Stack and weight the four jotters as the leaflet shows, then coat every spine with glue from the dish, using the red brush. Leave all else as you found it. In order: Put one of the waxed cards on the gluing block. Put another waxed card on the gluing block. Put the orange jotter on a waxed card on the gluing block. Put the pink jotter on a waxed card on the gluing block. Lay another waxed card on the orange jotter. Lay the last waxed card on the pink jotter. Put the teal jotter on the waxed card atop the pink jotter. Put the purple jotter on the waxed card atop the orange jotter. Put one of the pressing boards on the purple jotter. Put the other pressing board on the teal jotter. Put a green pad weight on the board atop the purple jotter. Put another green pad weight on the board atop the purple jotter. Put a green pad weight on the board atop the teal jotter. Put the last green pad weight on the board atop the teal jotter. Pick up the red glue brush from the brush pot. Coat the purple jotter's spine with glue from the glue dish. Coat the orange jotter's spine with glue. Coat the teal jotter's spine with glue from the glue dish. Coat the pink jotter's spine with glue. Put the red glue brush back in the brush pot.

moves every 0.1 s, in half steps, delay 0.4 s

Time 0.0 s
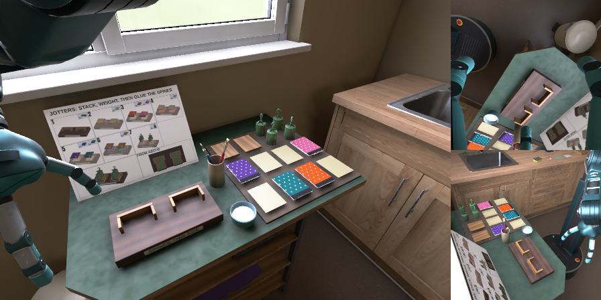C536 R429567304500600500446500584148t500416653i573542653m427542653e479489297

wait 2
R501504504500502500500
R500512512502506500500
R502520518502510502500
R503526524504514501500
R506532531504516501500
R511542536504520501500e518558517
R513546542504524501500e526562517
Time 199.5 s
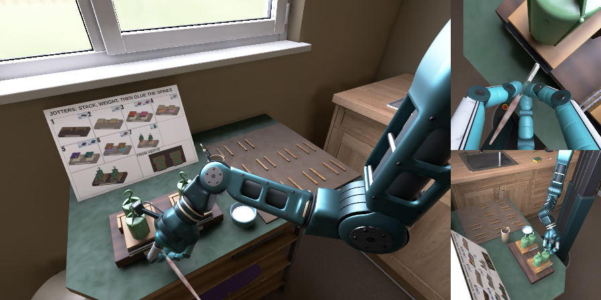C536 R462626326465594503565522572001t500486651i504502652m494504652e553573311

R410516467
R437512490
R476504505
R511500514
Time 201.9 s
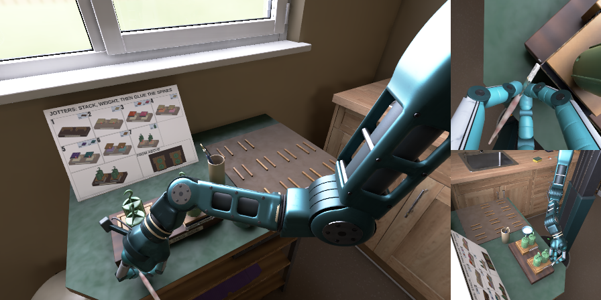C536 R447629319465594503566522572001t500486652i504502652m494504652e542571313

R535500520
R535500522
R537500521
R535500522
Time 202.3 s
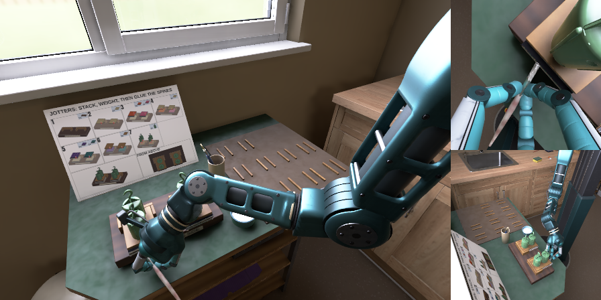C536 R454628323465594503565522572001t500486652i504502652m494504652e547572312

R527500513
R489500478
R454500444
R457500449
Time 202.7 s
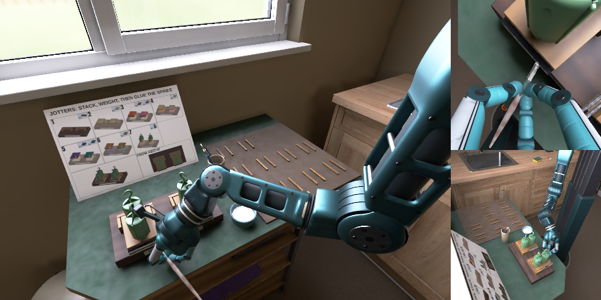C536 R462628326465594503565522572001t500486652i504502652m494504652e553573311

hold
R500500498
hold
hold
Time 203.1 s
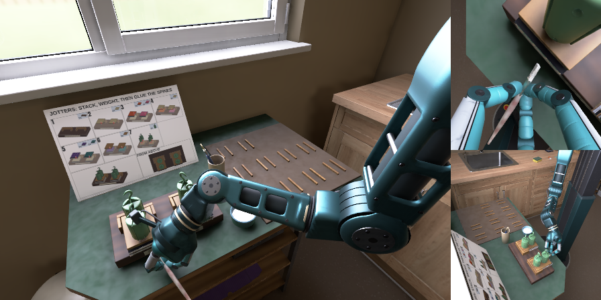C536 R458628321465594503565522572001t500486651i504502652m494504652e553573311

R500500500
R476502495
R438502488505502503500
R428500488505502505500
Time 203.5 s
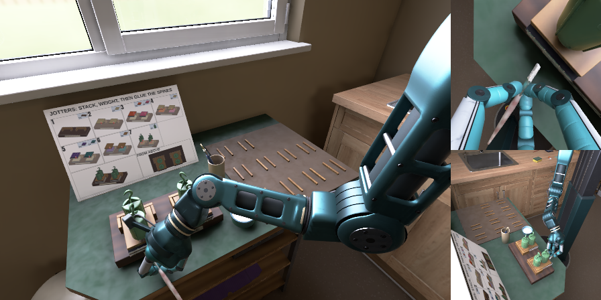C536 R457628320465594503566522572001t500486651i504502652m494504652e551572311

R458500496
R496498509
R524498516
R535498520
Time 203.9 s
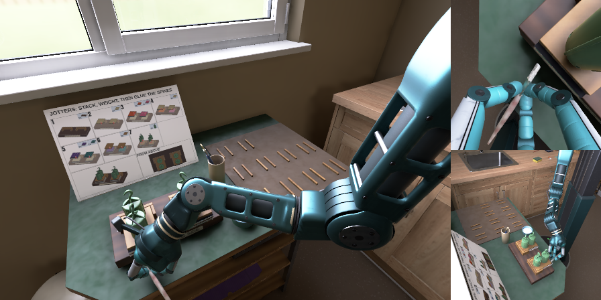C536 R450629318464593505566522572001t500486651i504502652m494504652e547572312

R539500523
R535500522
R535502520
R535500520
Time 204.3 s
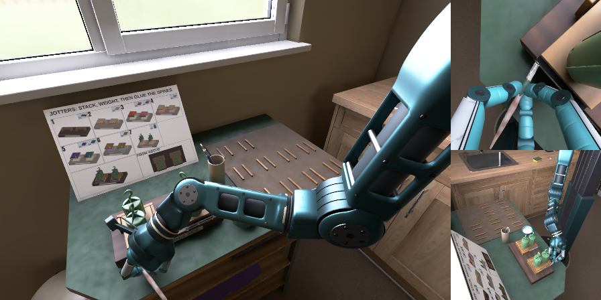C536 R449629320463593505566522572001t500486652i504502652m494504652e544572312

R537500521
R537500521
R535500522
R510500498
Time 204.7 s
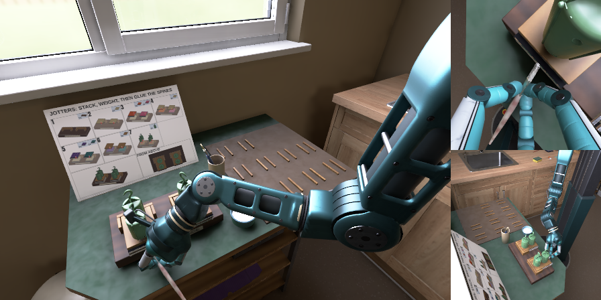C536 R457629324463593505565522572001t500486652i504502652m494504652e550572311

R465500458
R429500439
R409500451
R422500477
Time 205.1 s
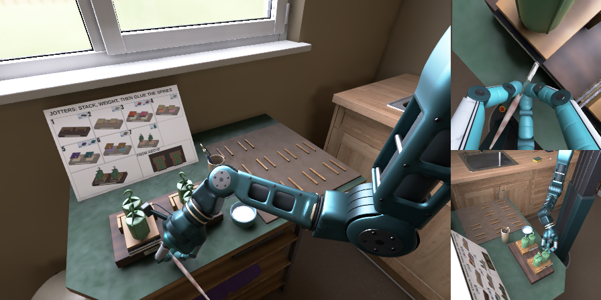C536 R464629328463593505565522572001t500486652i504502652m494504652e556573310

R458500496
R498500509
R524500516
R535498520
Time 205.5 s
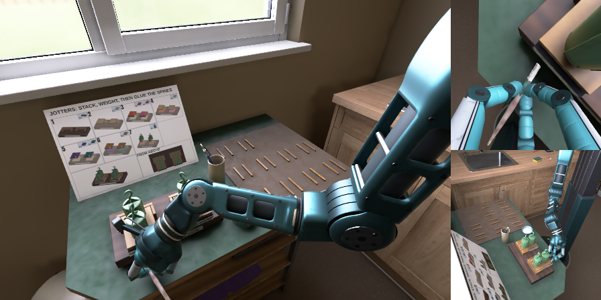C536 R449629318463593506566522572001t500486652i504502652m494504652e548572311

R537500523
R535500522
R535500520
R536500519
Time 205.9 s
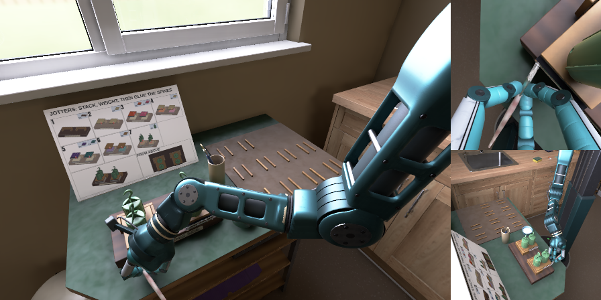C536 R449629320463593505566522572001t500486652i504502652m494504652e544572312

R537500521
R537500521
R535500520
R513496495
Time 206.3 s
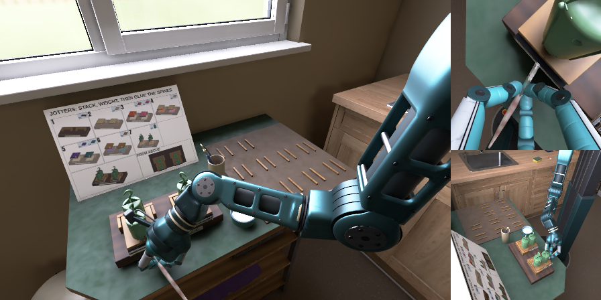C536 R457629324463593505565522572001t500486652i504502652m494504652e550572311

R476488450
R449484418
R435480411
R447484431
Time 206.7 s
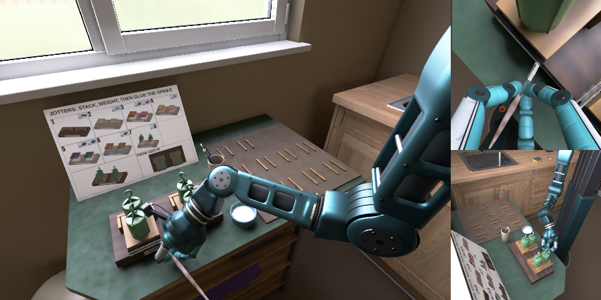C536 R464629328463593505566522572001t500486652i504502652m494504652e556573310

R473492465
hold
R500498502
R500498502
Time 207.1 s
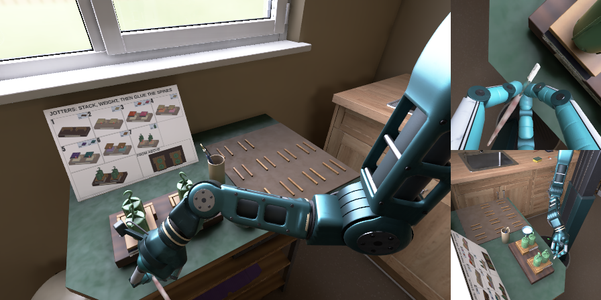C536 R454625312463593506566522572001t500486652i504502652m494504652e552573310

hold
hold
hold
R502484502500502500500
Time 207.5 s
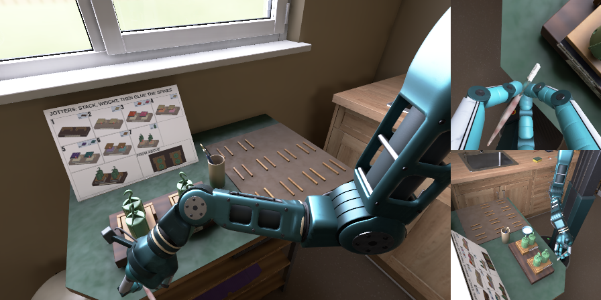C536 R452625310463593505566522572001t500486652i504502652m494504652e550572310

R505466503498504498500
R517452513488512492500
R532448528478522484500
R549452541471528479500
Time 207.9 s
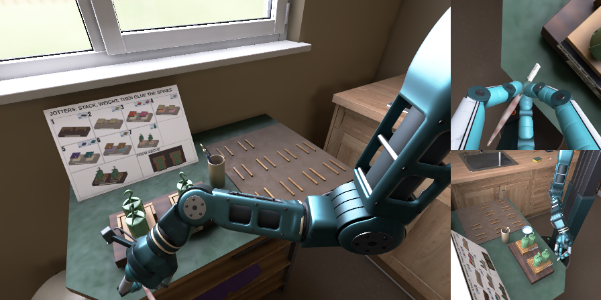C536 R452625310463593505566522572001t500486652i504502652m494504652e550572310

R561460549469532478500
R567470552467534476500
R570478553466534474500
R570484553468534474500
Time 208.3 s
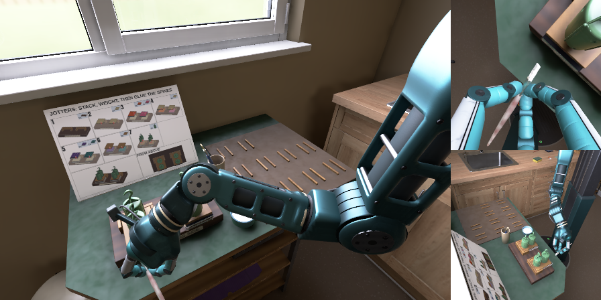C536 R457615314470595499575524562001t500486652i504502652m494504652e551572310

R567488552468536474500
R567492552468536474500
R567496552470534473500
R567500552470534473500
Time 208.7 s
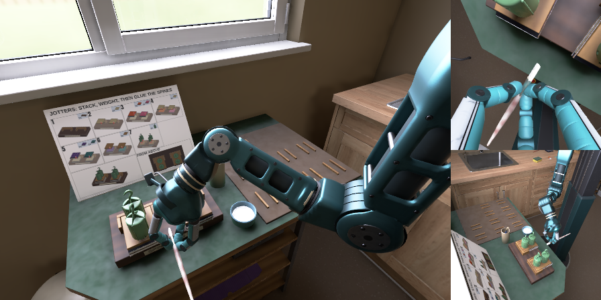C536 R471609324484597481590522537001t500486652i504502652m494504652e553573311

R566502552468534474500
R564504553468534474500
R562504555468534474500
R562504557468534474500
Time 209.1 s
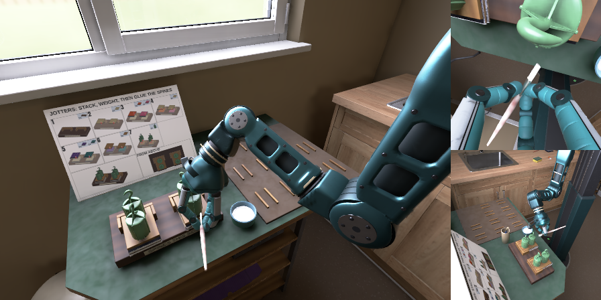C536 R485607334494593463599510509001t500486652i504502652m494504652e553572313

R560504555470532473500
R548504545475526478500
R533504534483518485500
R518502517492510491500
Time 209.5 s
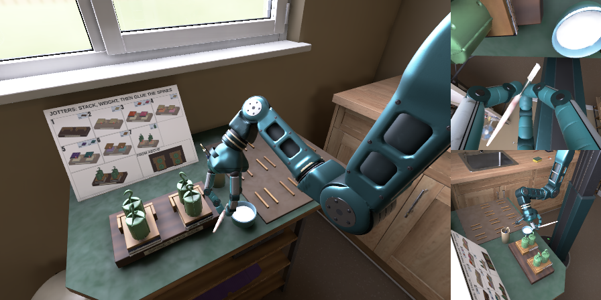C536 R498607344498582443598492484001t500486652i504502652m494504652e551572318

hold
hold
hold
hold
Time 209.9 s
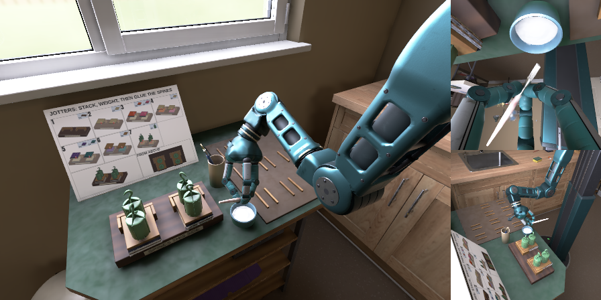C536 R507608353497572431592475470001t500486652i504502652m494504652e550571326

hold
R500506502
R500516500e500514502
R500526500e500528502
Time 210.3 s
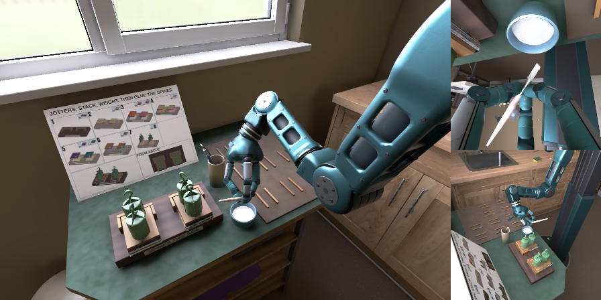C536 R507608353497572431592474469001t500486652i504502652m494504652e550570327

R500526500e500532502
R500514500
hold
hold
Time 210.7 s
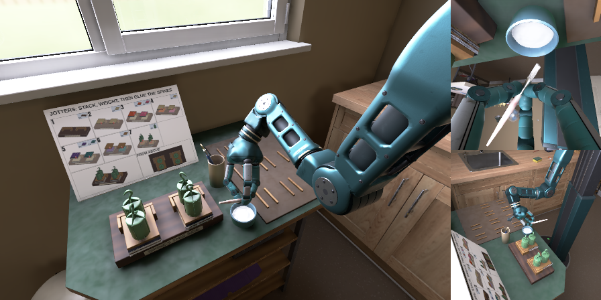C536 R507610353497572431592474469001t500486652i504502652m494504652e550571327

R500502500
hold
hold
R500508502
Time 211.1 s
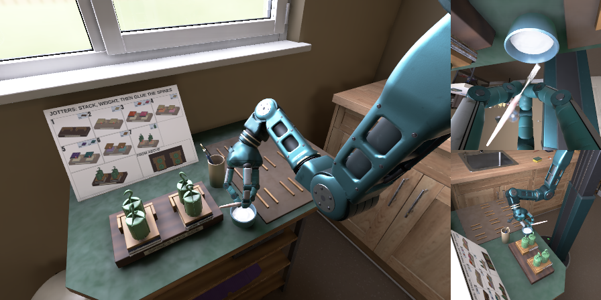C536 R507613353497572431592474469001t500486652i504502652m494504652e550575327

R499520504
R497528505
R497532507
R499532506
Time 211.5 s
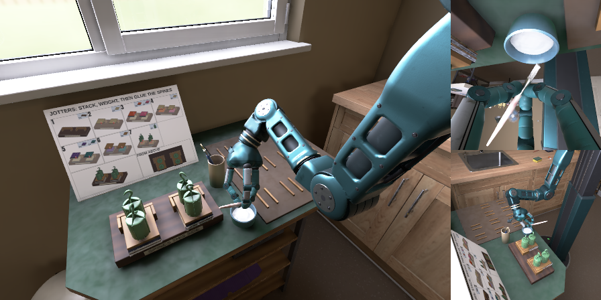C536 R507613353497572431592474469001t500486652i504502652m494504652e550575327

R503530505
R503526505500500500500
R503524505
R503516504
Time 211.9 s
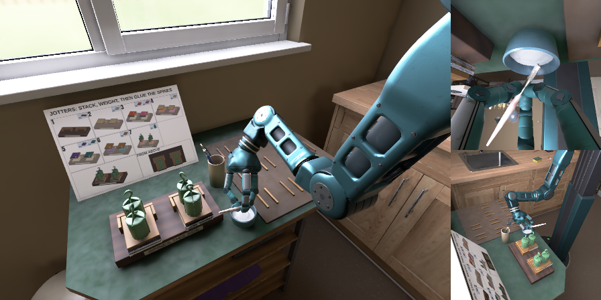C536 R507619354497572431592474470001t500486652i504502652m494504652e550575327

hold
hold
hold
R497482496
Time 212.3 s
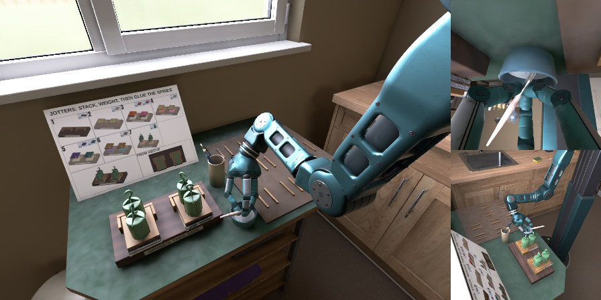C536 R508624355498572431592474470001t500486652i504502652m494504652e550575329

R497462495500498502500
R491440487505494505500
R488428480512488510500
R482438469522476516500
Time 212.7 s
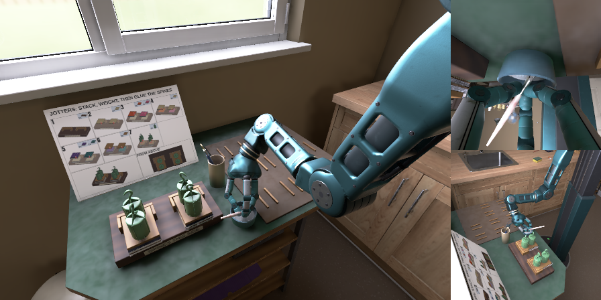C536 R508624355497572431592474470001t500486652i504502652m494504652e550575328

R476460462527468523500
R473478456530464527500
R473490456532464526500
R473498456532466526500
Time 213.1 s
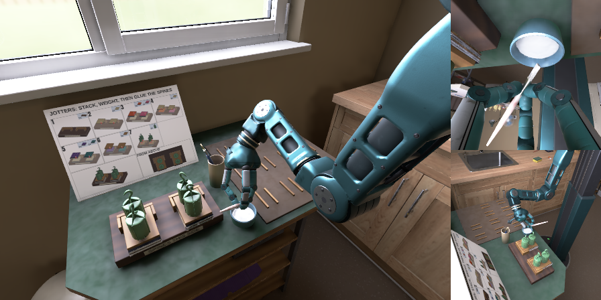C536 R506612352498576436595481474001t500486652i504502652m494504652e550575326

R473504456532466526500
R471510457532466526500
R471514457534466526500
R469520459534466526500
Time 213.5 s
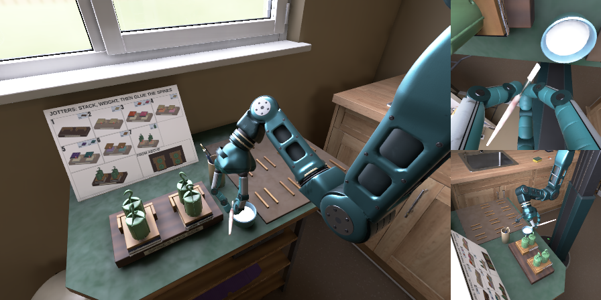C536 R500608344497589454600502497001t500486652i504502652m494504652e552577318

R468526464534466526500
R465530468534466526500
R466534472536468525500
R465540478536466525500
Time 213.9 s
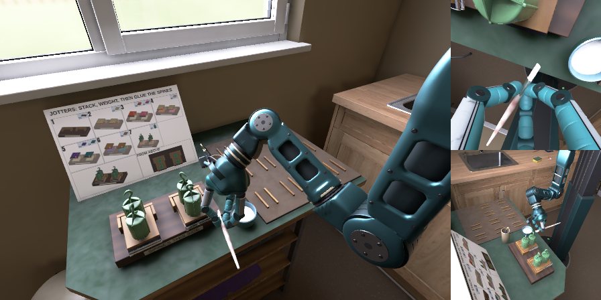C536 R494611336489596475596517524001t500486652i504502652m494504652e558577308

R465544487535468524500
R469540498528474519500
R477534509519482513500
R487520509509490506500
